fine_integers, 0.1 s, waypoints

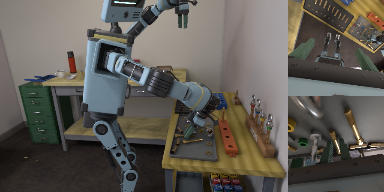R 358 -392 20, -49 11 -87, -22 -98 0, 19. L 453 26 537, 1 0 -100, 0 -100 0, 110. Base. Camera 72 -1334 558, 8 95 -31, 99 -10 -6
35823,-39204,1979,-29623,3253,7963,1932,45305,2631,53679,-31394,-3,-179,11000,0,0,0

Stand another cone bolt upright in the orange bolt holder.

35825,-39193,1983,-29618,3164,7806,32,45301,2566,53657,-31419,-14,4,11000,36,-34,3
